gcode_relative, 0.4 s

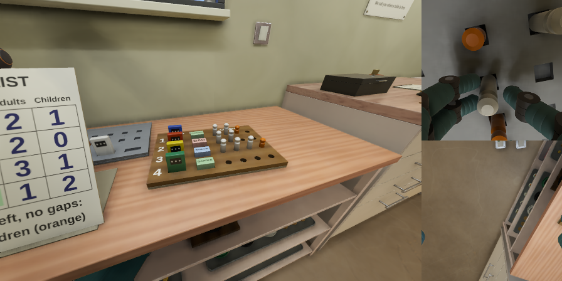R 318 -192 1294, 0 0 -100, 0 100 0, 126, tips 0 -75 146, 12 74 147, -12 74 147. L 58 713 827, 0 1 -100, 66 75 0, 21, tips 0 20 145, 12 -19 146, -12 -18 147. Base. Head 46 30. Camera 171 65 1060, 60 62 -51, 72 -70 0

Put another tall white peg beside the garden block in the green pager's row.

T2 G91 G1 X0.0 Y0.0 Z0.0 A0.0 B0.0 C0.0 S7.9
T2 M100 (thumb) 0.0 -7.9 0.0
T2 M100 (index) 0.0 6.0 0.1
T2 M100 (middle) 0.0 7.6 0.1
